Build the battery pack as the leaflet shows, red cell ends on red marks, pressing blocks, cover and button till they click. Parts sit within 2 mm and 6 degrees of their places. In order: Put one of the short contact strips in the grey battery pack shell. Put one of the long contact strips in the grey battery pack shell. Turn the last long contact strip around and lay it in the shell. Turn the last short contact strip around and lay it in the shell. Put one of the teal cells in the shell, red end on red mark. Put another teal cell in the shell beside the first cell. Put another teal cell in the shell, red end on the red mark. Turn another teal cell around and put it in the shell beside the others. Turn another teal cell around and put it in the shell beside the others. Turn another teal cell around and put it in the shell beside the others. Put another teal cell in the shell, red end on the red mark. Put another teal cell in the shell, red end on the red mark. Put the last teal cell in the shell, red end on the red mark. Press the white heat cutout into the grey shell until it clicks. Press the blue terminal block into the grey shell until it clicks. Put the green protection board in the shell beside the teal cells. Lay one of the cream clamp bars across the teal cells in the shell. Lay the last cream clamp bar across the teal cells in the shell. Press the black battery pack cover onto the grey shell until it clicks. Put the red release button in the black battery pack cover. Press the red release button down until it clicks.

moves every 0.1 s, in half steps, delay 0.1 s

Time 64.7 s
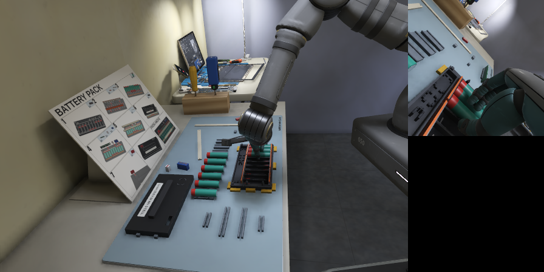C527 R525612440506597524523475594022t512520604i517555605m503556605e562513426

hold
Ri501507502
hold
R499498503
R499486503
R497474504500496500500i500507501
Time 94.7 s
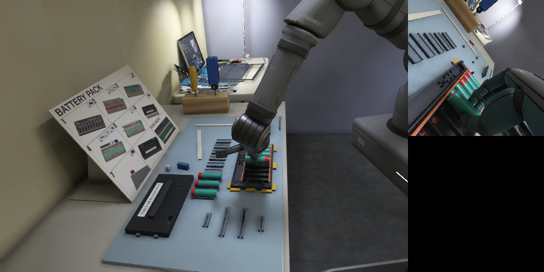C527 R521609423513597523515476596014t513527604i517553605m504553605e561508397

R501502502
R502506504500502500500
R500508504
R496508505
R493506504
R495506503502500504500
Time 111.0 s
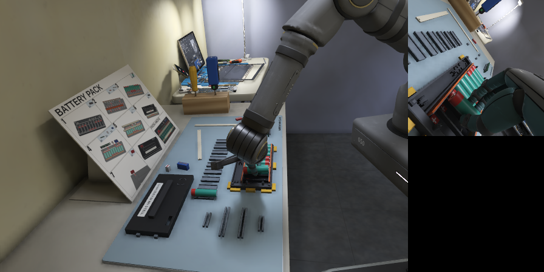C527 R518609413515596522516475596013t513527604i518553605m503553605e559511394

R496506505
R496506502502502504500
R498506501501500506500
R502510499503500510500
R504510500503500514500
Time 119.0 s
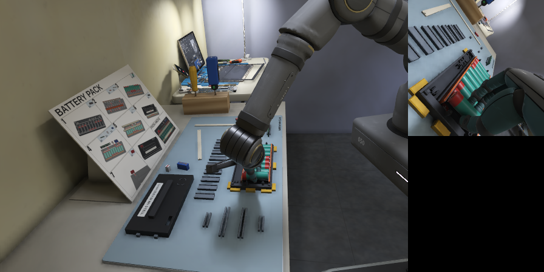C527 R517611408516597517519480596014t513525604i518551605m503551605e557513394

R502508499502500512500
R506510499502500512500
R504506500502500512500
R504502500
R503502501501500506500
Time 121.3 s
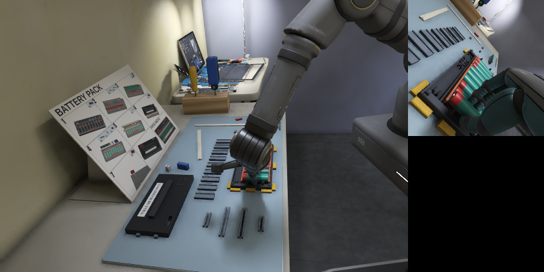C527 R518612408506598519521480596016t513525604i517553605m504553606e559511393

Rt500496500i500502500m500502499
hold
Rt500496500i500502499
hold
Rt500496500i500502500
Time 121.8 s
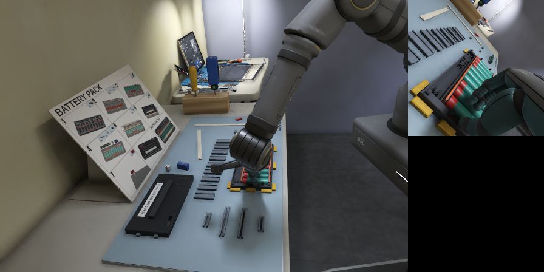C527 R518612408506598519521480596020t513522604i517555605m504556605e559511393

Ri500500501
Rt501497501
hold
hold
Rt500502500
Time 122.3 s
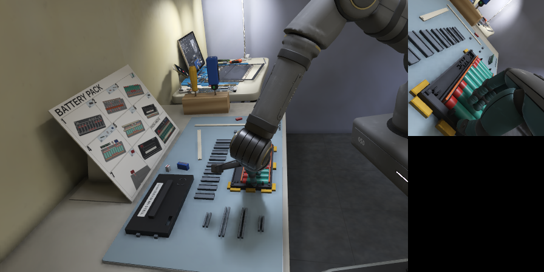C527 R518612408506598519521480596024t513519604i517555605m504556605e559511393

Rt500503500
R499500503i500501500
R499494503
R500482504t499503499
R502472504
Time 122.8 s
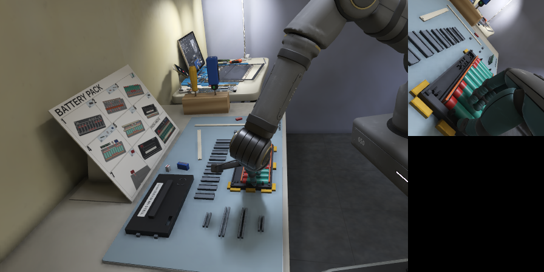C527 R517611408506598519521480596022t513521604i517556605m504556605e559511393

R501468502t500501500i500501500m500501500
R500474500
Rt500499501
hold
hold
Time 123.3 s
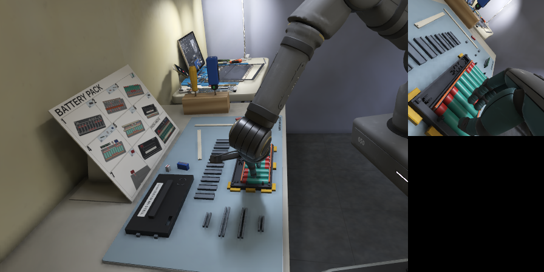C527 R518606408506598519521480596022t513522605i517557605m504557605e561508394

hold
B504495500
B511484500
B520472500
B523466500
B520470500
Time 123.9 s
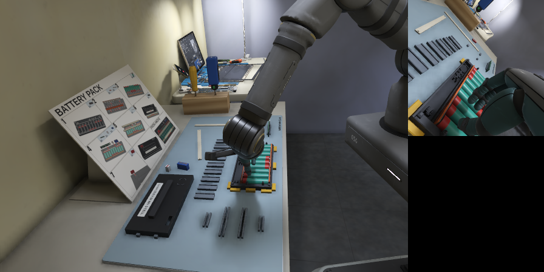C527 R512606415506598519521480596022t513522605i517557605m504557605e554508403

B512483500
hold
hold
hold
hold
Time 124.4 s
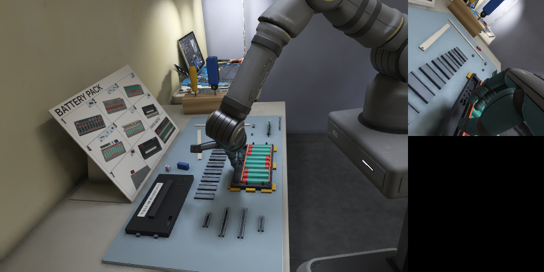C527 R507606421506598519521480596022t513522605i517557605m504557605e550508407

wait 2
Ri500501500
Rt500495501i500507502m500496497
Rt500484502i499518502m500485486
Rt500474500i496526500m501480471
Rt500473498i495525497m502486467
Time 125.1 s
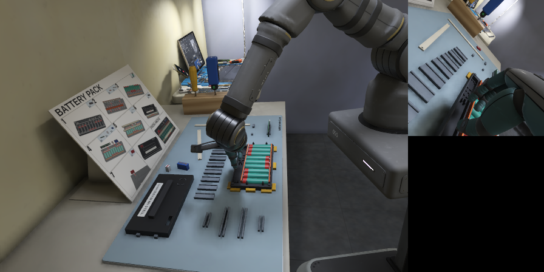C527 R507606421506598519521480596032t513513607i517569608m503547597e550508407

Rt500481496m501494472
Rm500499487
Rm500499495
Ri500501500m500500497
hold
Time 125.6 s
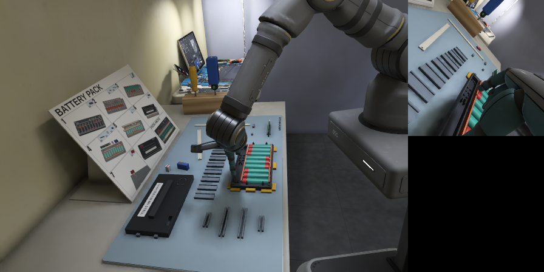C527 R507606421506598519521480596061t513489603i512589604m505536563e551508407

hold
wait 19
R480500506497482499500t500504501i500499500
R459498513497462499500t500513502i500494502
R444498518495434498500t500518502i500489502
R441498520495414498500t500515501i500485501
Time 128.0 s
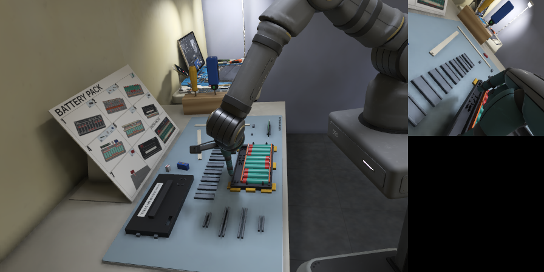C527 R502606423503598519503481598048t513499605i513584605m505537562e551507407

R442498519494400497500t500511500
R442498519494396494500t500511499i500491499
R442498519496394493500t500514500i500490500
R440498518496394493500t500512500i500488500
R440498518496394493500i500488500
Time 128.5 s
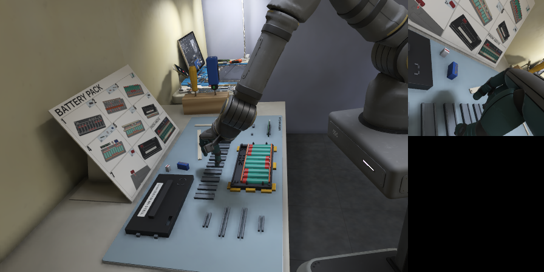C527 R488606427495599514434486573020t513518605i513565605m505537562e556500413

R441498518498394492500t500502500i500495500
R442500519500394491500t500502500i500495500
R444500518502392490500t500503499i500496499
R444500518502394492500t500501500i500497500
R441498522503394494500t500503499i500496499
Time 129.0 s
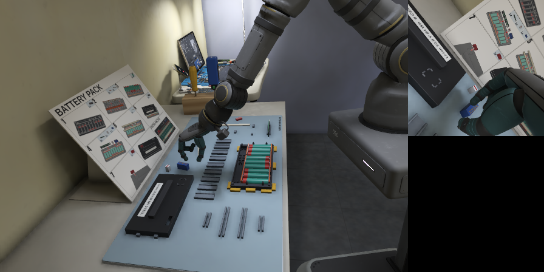C527 R476606430494599510400493503011t513523604i513557605m505536562e556502427

R438494524504394495500t501507499i501493499m500500498
R436494525504394495500t500501500i500499500m501500500e488594615
R438496524505394497500t500498501i500502501m500500501e474610579
R440500523506398499500e460620539
R454506520504412500500
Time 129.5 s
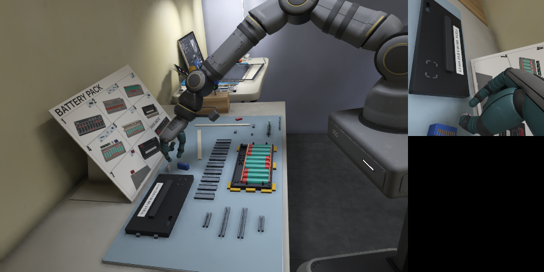C527 R462606434491599508428499431010t513524605i513556606m505536562e552522449

R469512514504432500500
R486512508502460499500
hold
hold
hold
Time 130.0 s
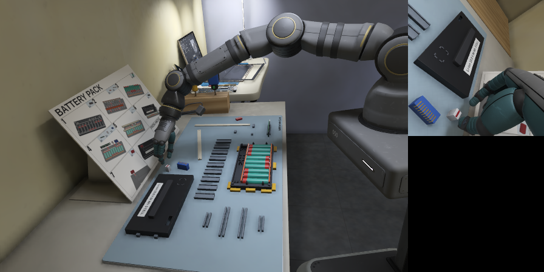C527 R458608435489599506453500412011t513523605i513556606m505536563e546535447

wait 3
R500498500
hold
hold
R500516500500496500500
R502534499500492500500
R501540497500492500500
R499532498t500504500i500496500
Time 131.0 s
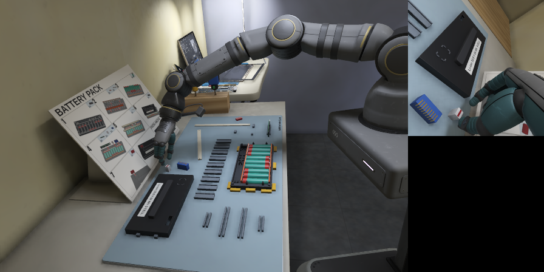C527 R458611435489599506455500411011t513523605i513556606m505536563e546539447

R500518500t500506500i500494500
Rt500506500i500494500
Rt500506500i500493500
Rt500506500i501493500
Rt500505498i501494498
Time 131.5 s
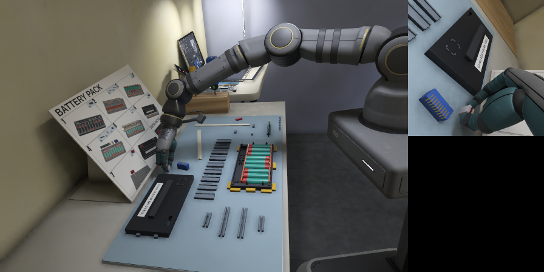C527 R458614435489599506456500410002t513528605i513550606m505536563e545541446

Rt502514494i503486493m500500498
Rt503523490i504478489m500500497
Rt503525488i504477488
Rt503524489m500500497
Ri504478489m500500497
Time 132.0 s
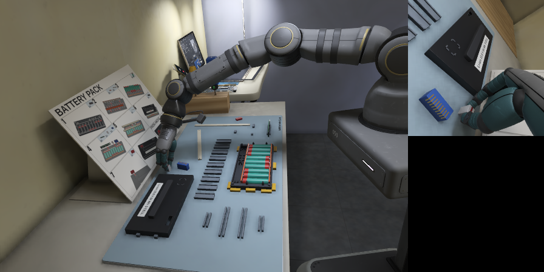C527 R458614435489599506456500410000t513530604i514548605m505537560e545541446

hold
Rm500500497
hold
R500496500
R500484500m500500498
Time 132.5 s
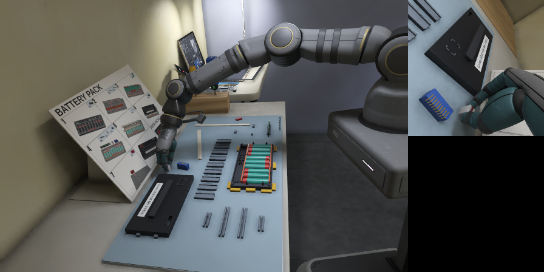C527 R458614435489599506456500410000t513530604i513548605m505537556e545541446

R504470500
R530454502498498501500
R562450506498494501500m500501498
R600462510499490503500
R626480510498488501500
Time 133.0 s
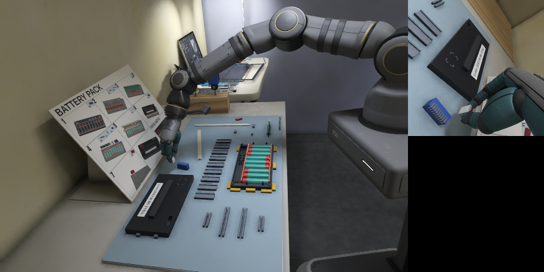C527 R467606436487599505458500409000t513530604i513548605m505538553e552528453

R639494510498486501500
R642500511498486501500
R644502512498484501500
R642504511496484500500
R632510509496484500500
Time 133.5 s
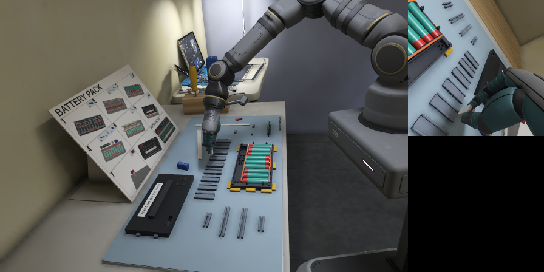C527 R497606438485599503468498405000t513530604i513548605m505538553e573513464

R613516508496486500500
R576524507497488499500
R540526503497490499500
R514522501
hold
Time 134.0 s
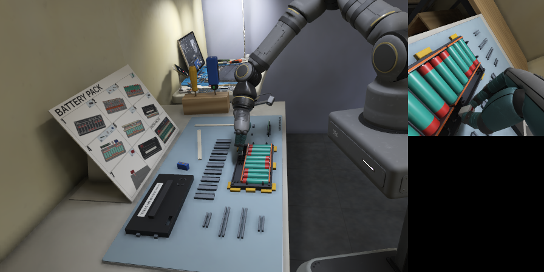C527 R513610439484599499476496403000t513530604i513548605m505538553e582513468

hold
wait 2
R498502501501504502500
R498506501502506504500
R500512500
R500514500
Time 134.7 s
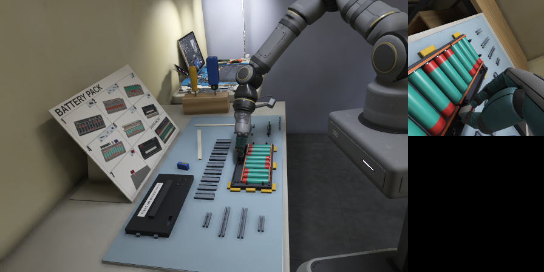C527 R513612440483599501474496404000t513530604i513548605m505538553e582513469

R500514500
R500514500
R500514500
R500516500
R500516500
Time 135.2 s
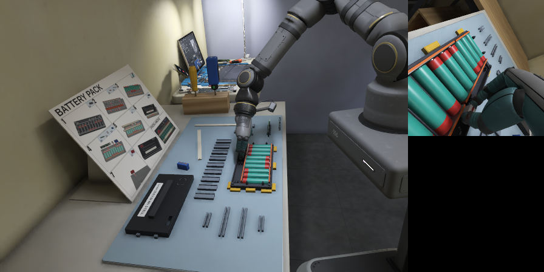C527 R513614440483599501474496404000t512531604i513549605m505538553e582515469

R500516500
hold
R500514500t506522490
hold
Rt504522490i505477489
Rt503521491i504478490
R500508500t502511496i502489496
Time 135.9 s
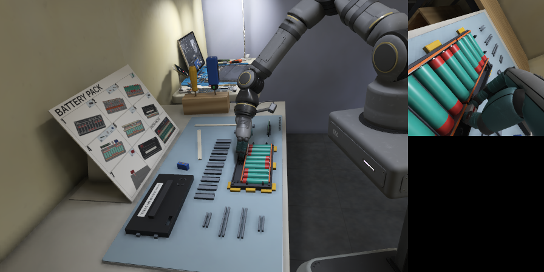C527 R513615440483598501474496404000t511531604i513549605m505538553e582516470

R498500501t501500500i500501500
R498496501t501499500
Rt501498500i500501500
Rt500498500i500501500
Rt500497500i500502500
Rt500497500i499503500
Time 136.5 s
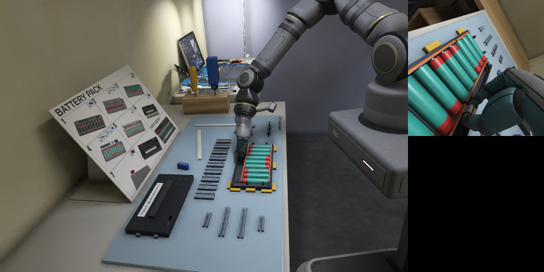C527 R513614440483599501474496404004t512528604i513552606m505538553e582515469

hold
R500490500m500499503
R500476500i500500499
R486464499500512500500t501494501i500505500m500499506
R464460496501528497500t501488501i500511500m500500504
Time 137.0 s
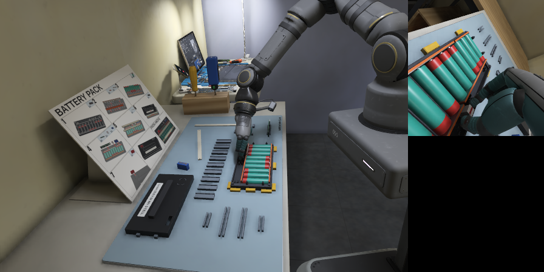C527 R513612440483599501473496404008t512525604i513554605m505537555e583513468

R440468493500552496500t501487500i500512500m500500503
R426480492498574492500m500500502
R417490492496590493500t500495500m500500504
R415494493494596494500m500500503
R415496493494600494500
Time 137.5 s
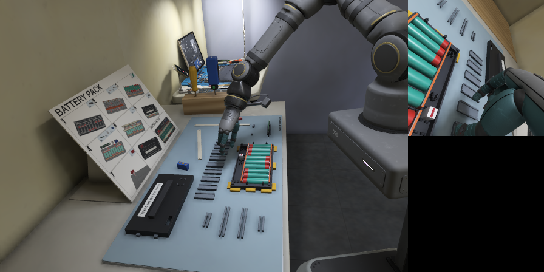C527 R499607439490599506432498426027t512512604i513567605m505536561e576507461

R416496495493600495500
R419496493493596495500
R425496495494590497500
R430498496495584498500
R437498497496576500500
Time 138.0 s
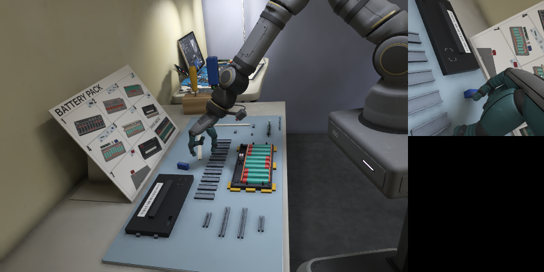C527 R483607437499600505401500488028t512511605i513567605m505537562e560502438

R444500496496568500500
R446498497496562500500
R453500498498558501500
R462502497499552503500
R476502497502538504500
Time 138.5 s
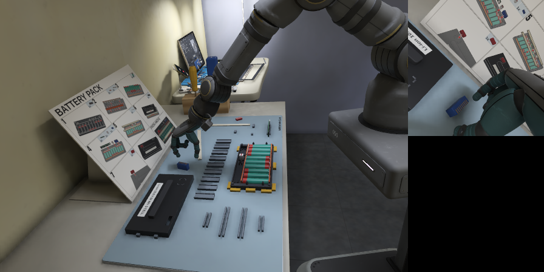C527 R471607437502600500407502537028t512511605i513567605m505537562e550510403

hold
hold
hold
R501500502500500500500
hold
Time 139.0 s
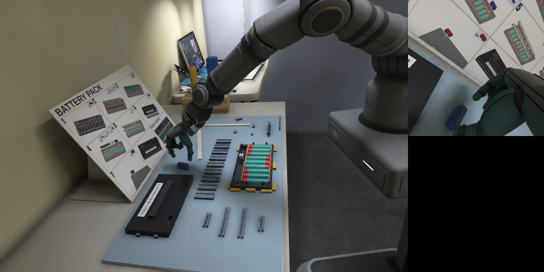C527 R469608436500600500412500548028t512511605i513567605m505537562e549515396

R499514503
R499532503
R499538503
R499532503t500502500i500498500
R499520503t500506500i500495500
hold
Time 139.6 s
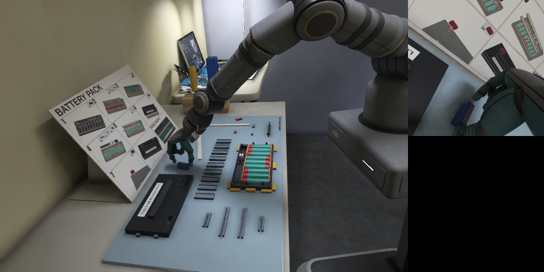C527 R469613437500600500412500548027t512512605i513566605m505537562e547517399

Rt500505500i500495500
Rt500505500i500495500
Rt500505500
Rt500503499
Rt501512497i502488497m500500498
Rt502521494i503479494m500500497
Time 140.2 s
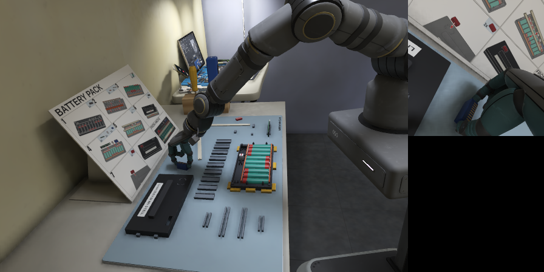C527 R469614437500600500412500548018t513518605i513561605m505537562e547517399

Rt502525492i503475491
Rt502525492i503475492m500500497
hold
Ri504475492m500500497
hold
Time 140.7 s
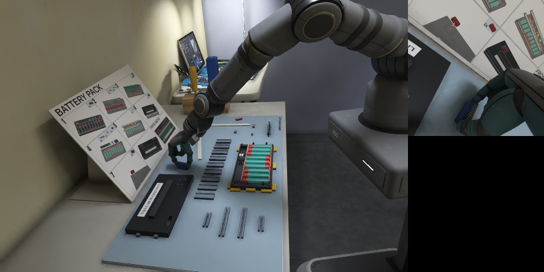C527 R469614437500600500412500548016t513519604i513560605m505537558e547517399

hold
R500484500m500500498
R505470502500498500500
R522456507500484500500
R541454512499468498500m500501498
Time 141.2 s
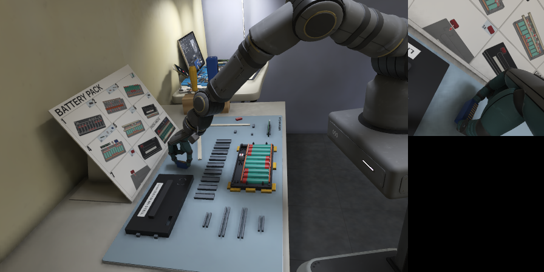C527 R469611437500600500412500548016t512519604i512560605m505537555e548514400

R551464516499454498500
R551476516500446500500
R546486514501444502500
R547488516501440502500
R559492518500430500500
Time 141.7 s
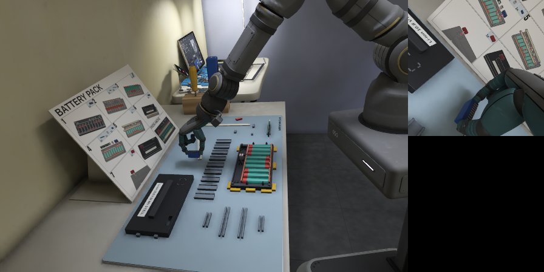C527 R480606440501600501401501515017t512519604i512560605m505538553e559501434

R572496521500416500500
R583498524500406500500
R588498526498400501500e569520592
R593500525499398498500e556520568
R593502525499396498500e542520550
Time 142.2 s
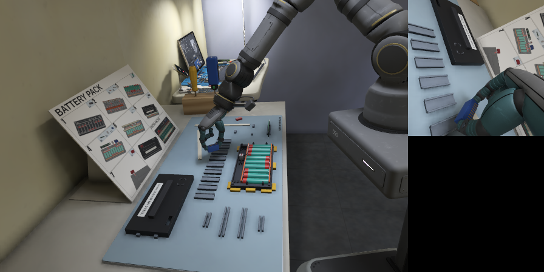C527 R496606444500600502412501452017t512519604i512559605m505538553e575503457

R593510525499396498500e528526540
R587518524499398498500
R564526518499414498500
R537528510499434498500
R514522504499460498500
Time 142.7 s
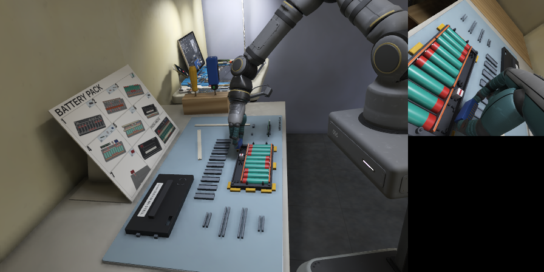C527 R514608449498600502465501406017t512519604i512559605m505538553e577510464

hold
hold
hold
hold
R500502500
R502506499498498501500
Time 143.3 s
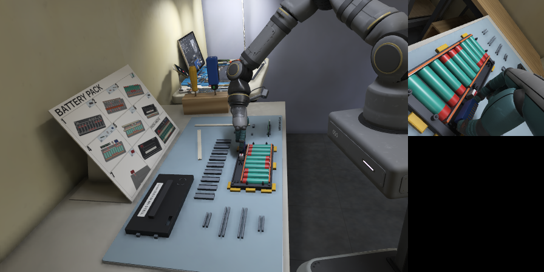C527 R515611449499600501478501403017t512519604i512559605m505538553e576512464

R502510499
R500512500
R500514500
R500514500
R500514500
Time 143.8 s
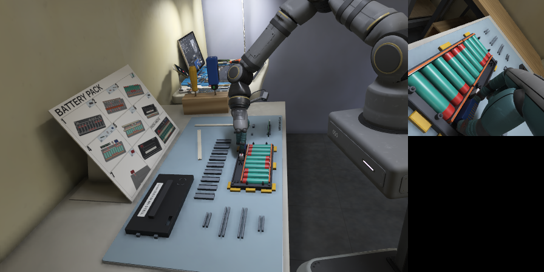C527 R515613449498600501479500402017t512519604i512559605m505538553e575513465

R500514500
R500518500
R500518500
hold
hold
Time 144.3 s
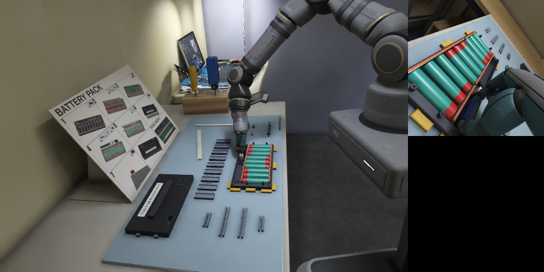C527 R515614449498600501478500402016t512520604i512560605m505538553e575514466

hold
R500506500t502518495i503482495
R500498500t501505499i501495499
R500496500t500499500i500501500
Rt500499500i500501500
Rt500498500i500502500
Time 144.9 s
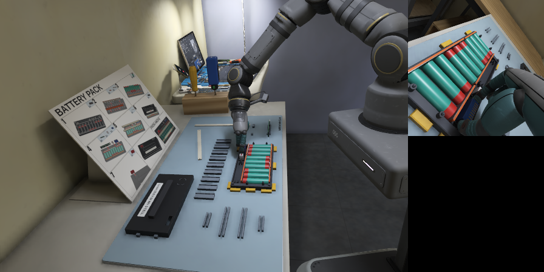C527 R515614449498600501478500402018t512519604i512562605m505538553e575514465

Rt500497500i500502500
Rt500494500i500504500m500500502
Rt501493500m500499505
R501498502t501493500i501502500m500498506
R501484502t501492501m500499506
R501470502t501492501i501502500m500500505
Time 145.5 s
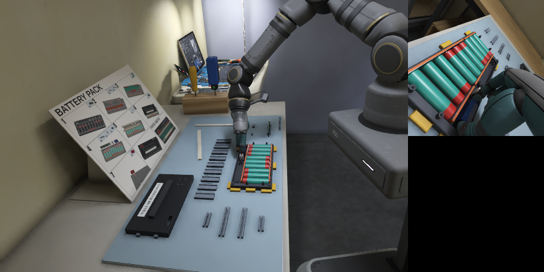C527 R515613449498600501479500402021t512516604i513564605m505536559e575513465

R500462500t501492501
R499466498t500497500
R499478498t500502500
R500488500t500504500
hold
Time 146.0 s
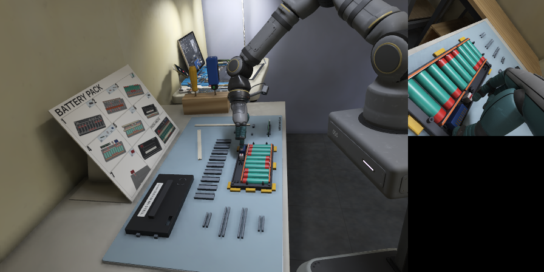C527 R515607449498600501478500402027t513511605i513565605m505536562e577510463

hold
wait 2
Rt499498500i500503501m500500504
Rt499491501i501511502m499501518
Rt499482500i503516500m498519535
Rt500479499i505519498m498546538
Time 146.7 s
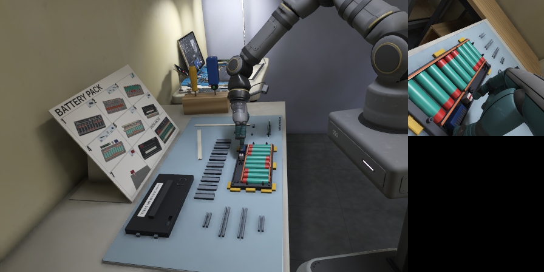C527 R515607449498600501478500402039t512505606i514576607m504538580e577510463

Rm499546525
Rt500492498i502508498m500536509
Rt500497499m500518500
hold
hold
